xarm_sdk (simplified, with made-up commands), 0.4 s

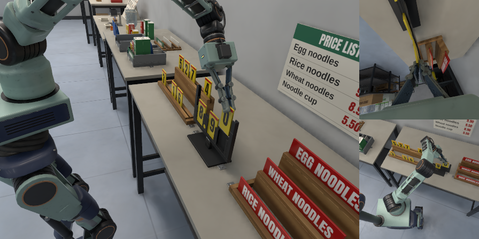R 434 -412 1040, -24 -61 -76, 93 -38 1, 4. Base. Camera -93 -750 1377, 59 60 -54, 74 -67 5
arm.set_servo_cartesian([433.8, -411.7, 1040.0, 179.4, 40.8, 67.6])
arm.set_gripper_position(22)
base.move(0.0, 0.0, 0.0)

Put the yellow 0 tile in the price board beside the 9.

arm.set_servo_cartesian([432.9, -413.5, 1033.9, 179.3, 40.8, 68.1])
arm.set_gripper_position(0)
base.move(-0.1, 0.1, 0.0)
